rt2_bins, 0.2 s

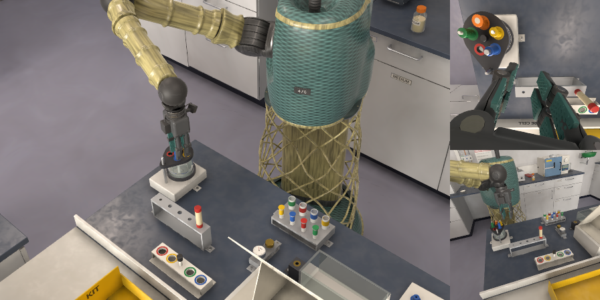R 633 -305 242, 0 0 -100, 66 75 0, 33. Base. Camera 1975 354 1556, -70 -26 -67, -31 95 -5

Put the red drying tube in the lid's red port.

0 159 150 124 128 129 128 179 128 128 128
